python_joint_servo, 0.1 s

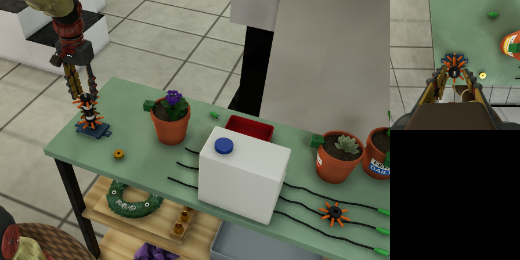R joints -28 18 31 81 0 50 18, 573 284 161, -1 0 -100, 17 -98 0, 46. Torso joints 268. Base. Camera -65 -453 914, 62 34 -70, 49 -87 1
arm.servo_j([-0.481, 0.321, 0.535, 1.417, 0.001, 0.874, 0.306])
arm.gripper.move(0.046)
torso.move(0.268)
base.move(0.000, 0.000, 0.000)

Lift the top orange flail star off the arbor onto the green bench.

arm.gripper.move(0.028)
